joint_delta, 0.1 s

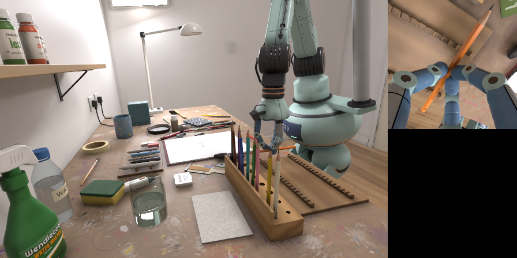R joints -44 30 101 -11 39 141, 346 355 63, 3 2 -100, 2 -100 -2, 4, tips 0 -15 149, 7 3 146, -7 3 146. Torso joints 194. Base. Camera 669 903 328, -16 -94 -30, -98 19 -7

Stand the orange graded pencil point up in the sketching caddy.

R514462566597334386496t500510496i494492495m506492495
